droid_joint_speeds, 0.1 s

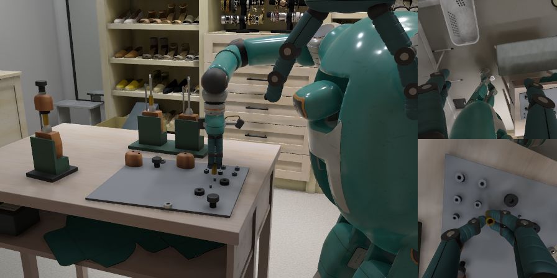R joints 69 68 -68 126 77 -82 -15, 359 -210 54, 0 0 -100, 4 100 0, 3, tips 0 -9 145, 12 11 147, -12 11 146. L joints 107 113 -67 111 -62 112 -7, 301 437 381, -1 0 -100, 82 -58 -1, 126, tips 0 75 145, 12 -74 147, -12 -74 147. Torso joints 473. Base. Camera 485 837 466, -10 -95 -31, -99 10 0

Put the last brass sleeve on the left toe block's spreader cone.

[0.23, 0.31, 0.26, 0.08, 0.49, -0.18, -0.18, 1.00, 0.000, 0.000, 0.000, 0.000, 0.000, 0.000, 0.000, 0.000, 0.000, 0.00, 0.00, 0.00, 0.00, 0.00, 0.00, 0.00, 0.00, 0.000, 0.000, 0.000, 0.000, 0.000, 0.000, 0.000, 0.000, 0.000, 0.000, 0.000, 0.000, 0.00]
